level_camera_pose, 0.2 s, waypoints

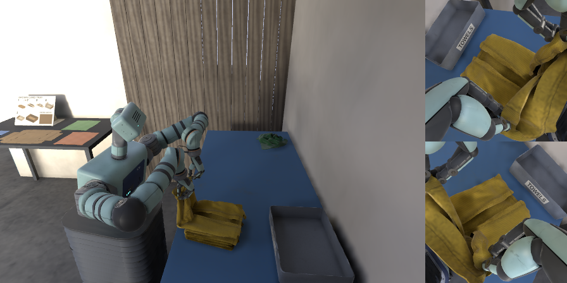R -145 632 827, -45 88 12, 89 46 -3, 0, tips 14 30 104, 19 41 105, 4 35 104. L -110 632 964, -45 88 12, -79 -46 40, 0, tips 13 -29 105, 18 -40 105, 3 -38 104. Base. Camera 848, -1 42 91, 100 2 0
R464658457455588512589546497000t500500500i500500500m500500500 L472658491455588512421454540000t500500500i500500500m500500500 B500500500

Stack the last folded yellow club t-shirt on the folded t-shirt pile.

R469660455451586513587549497000t504536479i495474485m501491493 L478660490452587513422451540000t505463479i496525485m501510493
